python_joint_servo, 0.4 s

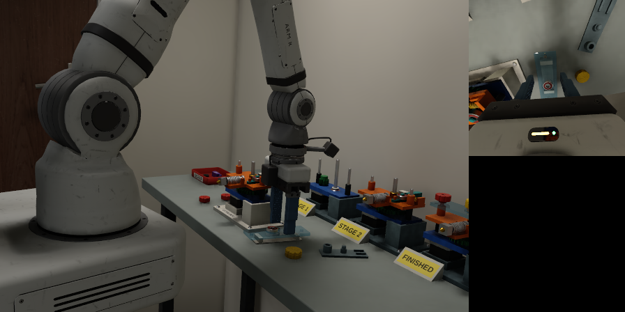R joints 3 28 132 0 20 18, 440 -20 36, -1 0 -100, -35 -94 0, 54. Torso joints 471. Base. Camera -233 -660 349, 63 75 -20, 77 -64 5
arm.servo_j([0.053, 0.496, 2.307, 0.004, 0.345, 0.306])
arm.gripper.move(0.054)
torso.move(0.471)
base.move(0.000, 0.000, 0.000)

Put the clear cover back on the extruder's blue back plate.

arm.servo_j([0.053, 0.543, 2.304, 0.004, 0.301, 0.314])
